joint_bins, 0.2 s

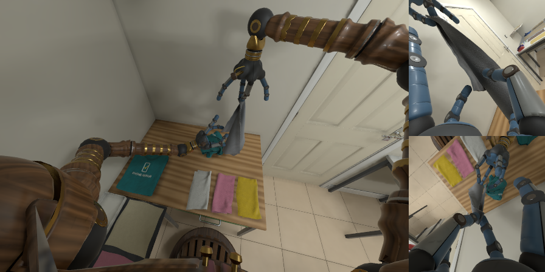R joints 28 110 -90 89 109 -90 50, 716 -62 1389, 0 0 -100, 98 18 0, 0, tips 0 -4 178, 115 0 177, 4 14 184, -116 0 177. L joints 52 65 -125 96 57 43 90, 696 4 1151, 48 -84 25, -87 -50 0, 44, tips 0 32 179, 146 0 158, 0 -32 179, -146 0 158. Torso joints 531. Base. Head 11 49. Camera 116 15 1772, 64 12 -76, 18 -98 0

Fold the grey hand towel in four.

128 128 128 128 128 128 128 0 128 128 128 128 128 128 128 128 128 128 128 128 127 127 129 127 128 127 128 57 128 128 128 128 128 128 128 128 128 128 128 128 128 128 128 128 128 128
